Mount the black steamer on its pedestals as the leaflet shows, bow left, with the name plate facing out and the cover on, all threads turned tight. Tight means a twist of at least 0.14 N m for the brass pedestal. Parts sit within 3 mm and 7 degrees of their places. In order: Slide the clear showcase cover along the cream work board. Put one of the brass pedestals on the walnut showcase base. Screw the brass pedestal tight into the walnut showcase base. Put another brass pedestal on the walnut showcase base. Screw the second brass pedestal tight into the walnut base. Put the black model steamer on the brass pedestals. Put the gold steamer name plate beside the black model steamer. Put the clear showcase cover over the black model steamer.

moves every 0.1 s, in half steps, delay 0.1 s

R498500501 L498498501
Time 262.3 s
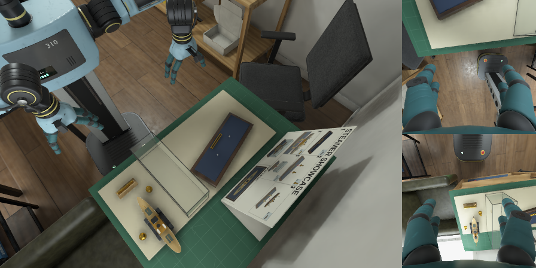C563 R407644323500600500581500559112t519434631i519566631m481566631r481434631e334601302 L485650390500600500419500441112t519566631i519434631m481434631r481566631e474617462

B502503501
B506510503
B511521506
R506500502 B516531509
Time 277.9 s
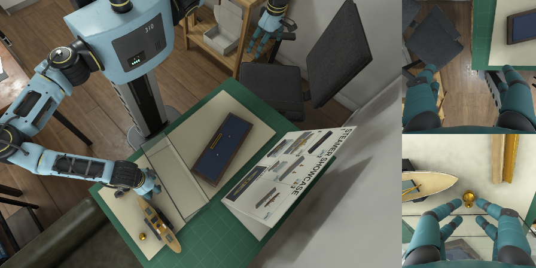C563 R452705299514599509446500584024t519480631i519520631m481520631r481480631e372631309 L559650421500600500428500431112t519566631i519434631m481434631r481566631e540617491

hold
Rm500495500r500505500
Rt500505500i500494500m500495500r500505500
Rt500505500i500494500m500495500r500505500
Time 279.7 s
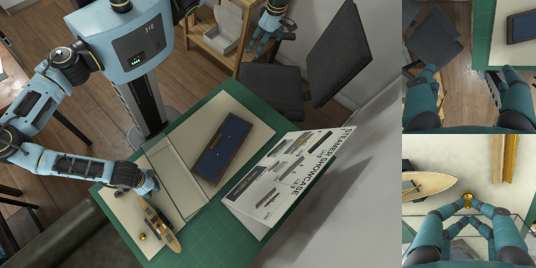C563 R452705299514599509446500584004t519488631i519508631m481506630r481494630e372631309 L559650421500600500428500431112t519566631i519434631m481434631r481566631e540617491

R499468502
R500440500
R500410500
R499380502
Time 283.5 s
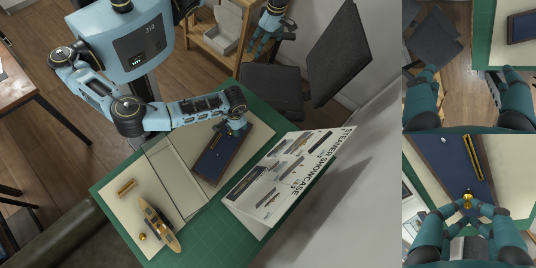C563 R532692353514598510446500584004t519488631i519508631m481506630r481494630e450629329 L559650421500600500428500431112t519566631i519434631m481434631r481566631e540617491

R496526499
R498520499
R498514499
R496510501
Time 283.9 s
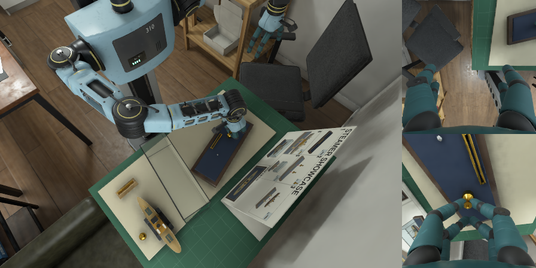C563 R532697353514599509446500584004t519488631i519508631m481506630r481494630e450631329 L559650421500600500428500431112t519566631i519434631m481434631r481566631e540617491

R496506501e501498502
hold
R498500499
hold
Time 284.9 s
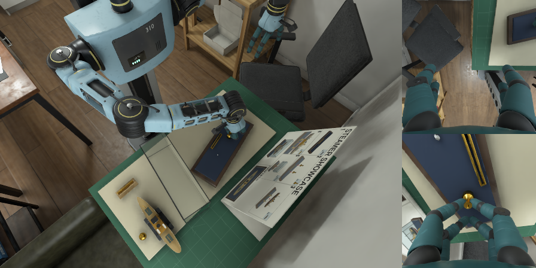C563 R532698353514599509446500584006t519487631i519509631m481507631r481492631e450631329 L559650421500600500428500431112t519566631i519434631m481434631r481566631e540617491

Rt500461499i500543500m500543500r500457500
Rt500473496i500534496m500535496r500466496
Rt500484496i500522495m500520495r500480495
hold
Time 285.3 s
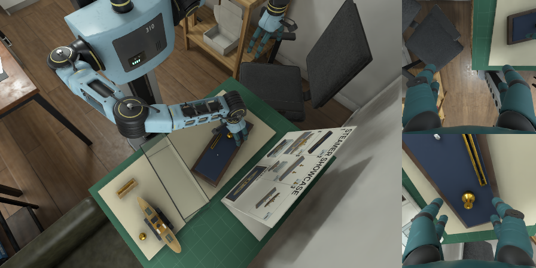C563 R532698353515599509446500584095t519442634i519554635m481554635r481446635e450631329 L559650421500600500428500431112t519566631i519434631m481434631r481566631e540617491

Rm500506498
R496500501499490502500t500510499i500490499m500491499r500510499
R497500503496472505500i500489499r500511499
R496504507494452507500t500510499m500489499r500511499
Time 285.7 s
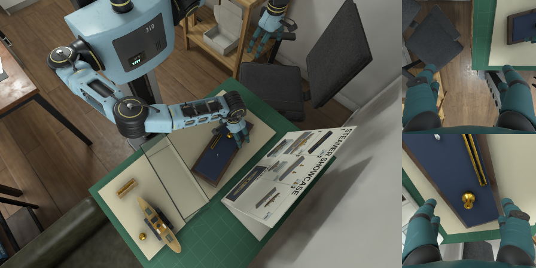C563 R532698353514599509445500583111t519437632i519564632m481564632r481436632e450631329 L559650421500600500428500431112t519566631i519434631m481434631r481566631e540617491

R493510509491438508500t500510499i500491499m500490499r500510499
R491516508494434507500t500512498i500489500m500489500r500512498
R492520506495440503500t500512493i500488496m500488494r500512493
R490524505498446501500t500515486i500488490m500488489r500514487
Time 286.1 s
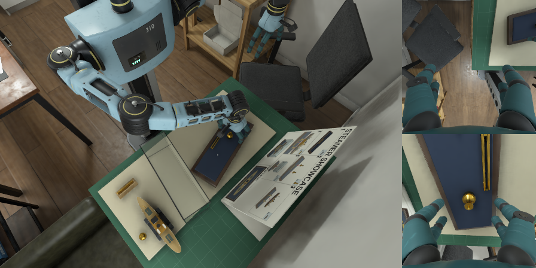C563 R531700354507599509422500563082t519452631i519550631m481550631r481451631e453633333 L559650421500600500428500431112t519566631i519434631m481434631r481566631e540617491

R491526504500450500500t500516483i500485484m500483483r500517483e507512512
R491524504500452500500t500513487i500485484m500485485r500514486
R491520504500458500500t500509491i500488487m500488488r500510489
R491514502500468500500t500507495i500491491m500492492r500508493
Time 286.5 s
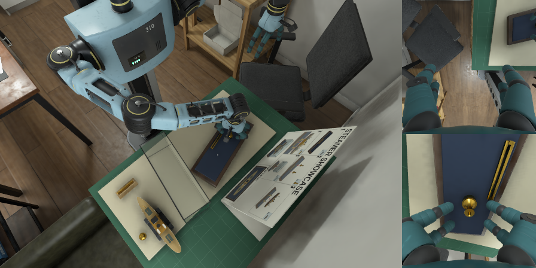C563 R530704354504599510407500537046t519471614i519533618m481532617r481469616e454635335 L559650421500600500428500431112t519566631i519434631m481434631r481566631e540617491

Rt500502497i500493494m500494495r500506496
Rt500503499i500498498m500498498r500503499
Ri500497499m500497499r500502500
Rt500503499i500499499m500499499r500503499
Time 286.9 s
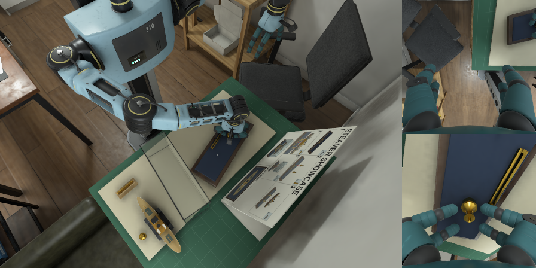C563 R529706355502599510403500524032t519476609i519524609m481524610r481477609e454636335 L559650421500600500428500431112t519566631i519434631m481434631r481566631e540617492

Rt500504498i500496498m500496498r500506497
Rt500505500i500495500m500495500r500505500
Rr500505500
Rt500504501i500496501m500496501r500504501
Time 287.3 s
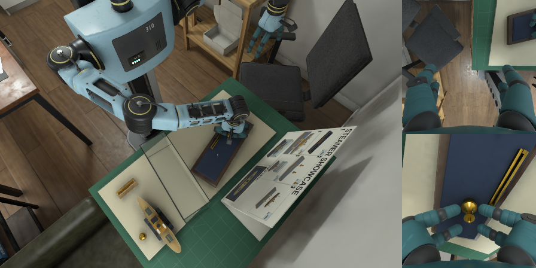C563 R529706355502599510403500524023t519481608i519520609m481520609r481482608e454636335 L559650421500600500428500431112t519566631i519434631m481434631r481566631e540617492

Rt500505500i500495500m500495500r500505500
Rt500505500i500495500m500495500r500505500
Rt500500501i500497500m500495500r500505500
Rt500499500i500501500m500495500r500505500
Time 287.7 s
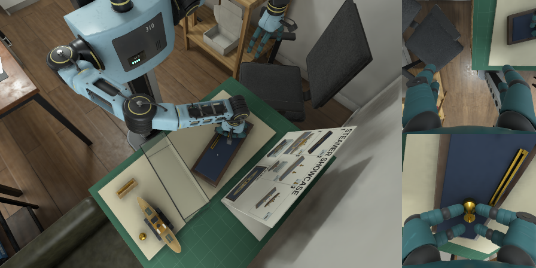C563 R529706354502599510403500524015t519486609i519517610m481515609r481487609e454636335 L559650421500600500428500431112t519566631i519434631m481434631r481566631e540617492

Rm500495500r500505500
R498502501m500495500r500505501
Rm500495500r500505500
Rm500495500r500504500
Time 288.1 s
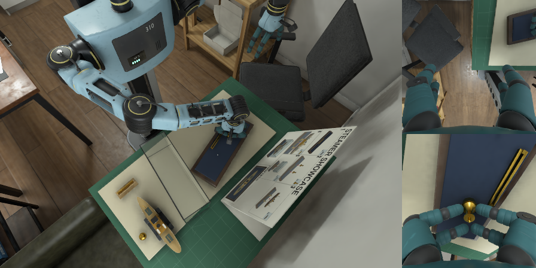C563 R529706355502599510403500524016t519485609i519517609m481509609r481492609e454636335 L559650421500600500428500431112t519566631i519434631m481434631r481566631e540617492

Ri500499500m500500499r500500499
R498500499501504498500t500503498i500495497m500497497r500503497
R501500498501528498500
R505500497500558500500t500503499
R509500492500594500500m500497498r500503498e499494498
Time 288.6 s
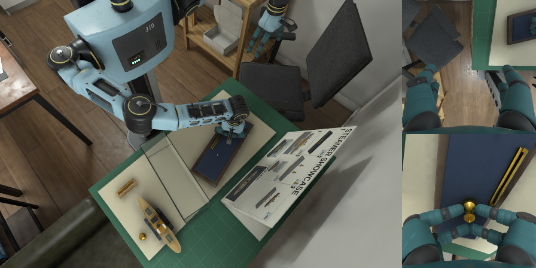C563 R530706355503599510404500528014t519486608i519516608m481507608r481494608e454636335 L559650421500600500428500431112t519566631i519434631m481434631r481566631e540617492

R512500489500622500500i500496499m500496498r500504498e504492501
R511500484500638500500t500503499i500496498m500496497r500504497e502490501
R507500481500646500500i500495498m500495497r500505497e503490503
R504502478500648500500t500504498i500494497r500506496
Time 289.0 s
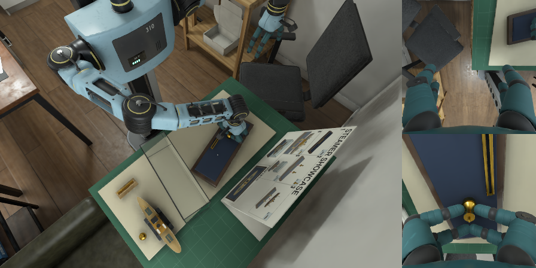C563 R532706353508599507436500577013t519486608i519515608m481507608r481495608e454635334 L559650421500600500428500431112t519566631i519434631m481434631r481566631e540617491

R500502479501650498500m500494496
R496502478501650498500t500505497i500493496r500506495
R492502479501650498500m500493495r500507495e505492506
R487502482500650500500t500506497i500492496m500492495
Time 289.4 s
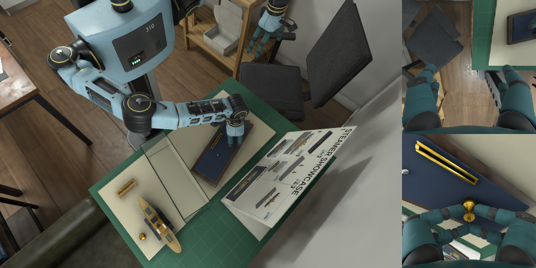C563 R533706349510599499514500599012t519486608i519515608m481507608r481495608e454634334 L559650421500600500428500431112t519566631i519434631m481434631r481566631e540617491

R484502485500648500500t500506496i500491495m500492494r500508494
R481502488498648499500
R477502491498650499500t500507496i500490494m500491493r500509493e507496512
R476502497498650499500e507500512
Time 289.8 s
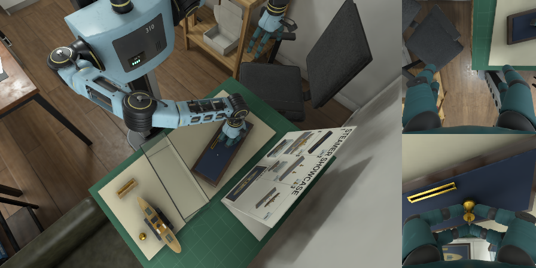C563 R531706346506599492582500557012t519486608i519515608m481506608r481495608e455633335 L559650421500600500428500431112t519566631i519434631m481434631r481566631e540617491

R475502501500650500500t500508495i500489493m500490492r500510492e509496513
R476502505500650500500
R476502510500650500500t500509494i500488492m500489491r500511491
R480502513500650500500
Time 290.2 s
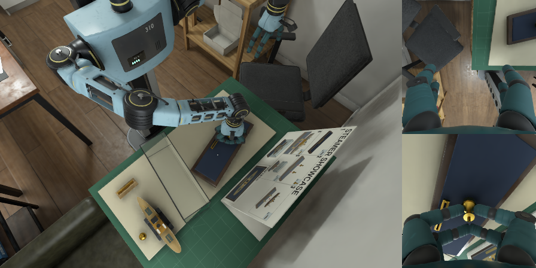C563 R527706345497599490597500476012t519486608i519514608m481506608r481496608e455632337 L559650421500600500428500431112t519566631i519434631m481434631r481566631e540617491

R482502518500650500500i500487491m500488490r500512490
R486502519499648502500t500510493i500486490e505504510
R490502522499648502500m500487489r500513489
R496502522499650502500
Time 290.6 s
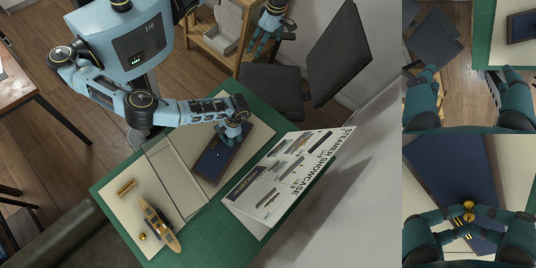C563 R524706348491600496548500412012t519486608i519514608m481506608r481496608e456633337 L559650421500600500428500431112t519566631i519434631m481434631r481566631e540617492

R500502523500650500500t500511492i500485489m500486488r500513488
R504502522500650500500e500502500
R507502521500646500500i500484488m500485487r500514487
R508502515502632501500
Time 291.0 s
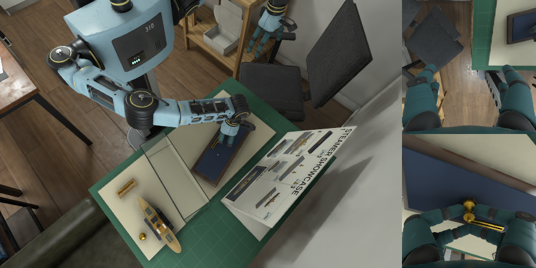C563 R524706352491600504467500406012t519486608i519514608m481506608r481496607e455633337 L559650421500600500428500431112t519566631i519434631m481434631r481566631e540617491

R509502511502608501500
R505502506502572501500
Rt500512491i500484487
hold
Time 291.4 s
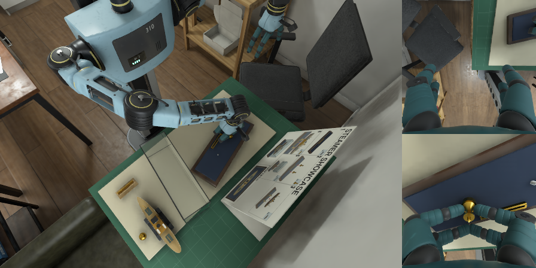C563 R526706354495599509417500444012t519486608i519514608m481506608r481496607e455633336 L559650421500600500428500431112t519566631i519434631m481434631r481566631e540617491

hold
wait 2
Rt500506496i500491494m500492494r500508494
R496502499500498500500t500501500i500501500m500499500r500499500
R496502499500496500500t500498500i500502500m500502500r500498500
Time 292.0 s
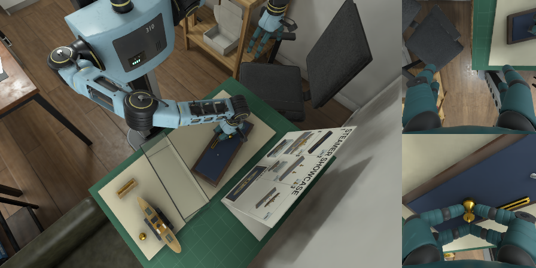C563 R526706354495599509414500450012t519486608i519514608m481506608r481496608e455633336 L559650421500600500428500431112t519566631i519434631m481434631r481566631e540617491

R494502498500488500500t500495500i500505500m500504499r500496499
R491500495500464500500t500490501i500510501m500514500r500486500
R488496492500434500500t500488501i500510501r500485500e505498506
R487494488500402500500t500493501i500504501m500511501r500488501e506496508
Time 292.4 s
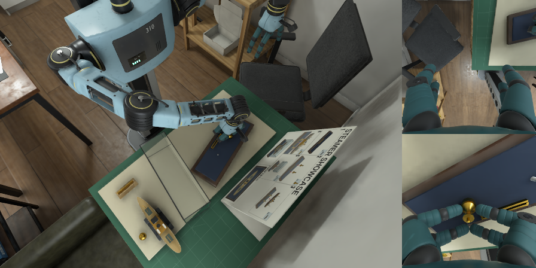C563 R526706354494599509417500444021t519482608i519519608m481510608r481491608e455634336 L559650421500600500428500431112t519566631i519434631m481434631r481566631e540617491

R485494485500378500500t500500501r500493501e506496508
R488498482499362502500e505500512
R492498479500354500500i500499500e504500507
R496498478500350500500m500501500e508500509
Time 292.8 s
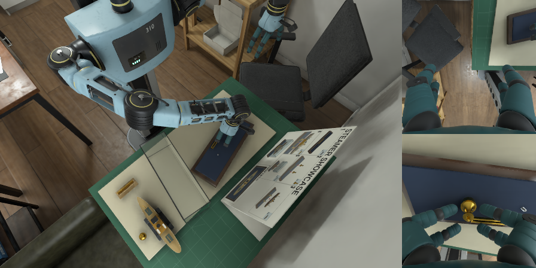C563 R524706352491599504465500406030t519477609i519523609m481521609r481479609e455633337 L559650421500600500428500431112t519566631i519434631m481434631r481566631e540617491

R500498479500348500500e505496506
R506500481500348500500
R509498482498350499500
R513498485500350500500
